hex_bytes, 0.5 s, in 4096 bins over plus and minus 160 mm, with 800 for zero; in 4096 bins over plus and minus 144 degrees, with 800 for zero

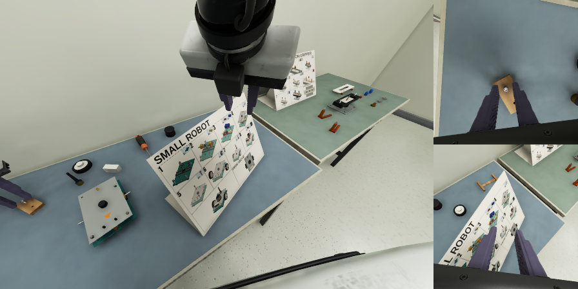R 50 168 283, 18 82 54, 95 0 -32, 36. L -677 487 209, 0 100 0, 64 0 77, 27. Base. Camera 1371, 0 72 70, 100 0 0

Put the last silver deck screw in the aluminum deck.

800800800800800800B7A7FF7FA82B7FC7FB800FFF800800800
